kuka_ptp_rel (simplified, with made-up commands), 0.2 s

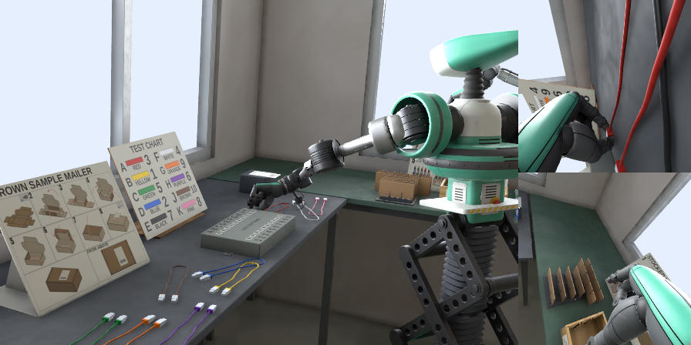R joints 60 98 -29 124 93 -71 37, 424 -340 361, 5 14 -99, 100 -5 4, 72, tips 15 -12 123, 15 106 124, 6 44 75, -10 40 66, -21 39 60. L joints 65 34 -83 58 11 -90 54, 564 440 12, -38 71 -60, -85 -52 -8, 0, tips 13 -38 124, 17 -60 127, 7 -44 66, -9 -40 58, -21 -40 53. Torso joints 261. Base. Camera -1364 1530 635, 85 -49 -21, -49 -87 6

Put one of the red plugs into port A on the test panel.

R: PTP_REL {A1 0.11, A2 0.52, A3 -0.24, A4 0.11, A5 0.35, A6 0.40, A7 -0.16}
L: PTP_REL {A1 0.57, A2 1.31, A3 0.36, A4 2.55, A5 0.12, A6 -1.47, A7 -0.59}
L: GRIP(0.1)
L: SET_middle({middle_x 0.0, middle_y 0.0, middle_z -1.4})
L: SET_ring({ring_x -0.9, ring_y -1.0, ring_z -0.5})
L: SET_little({little_x -0.2, little_y -0.3, little_z -1.1})
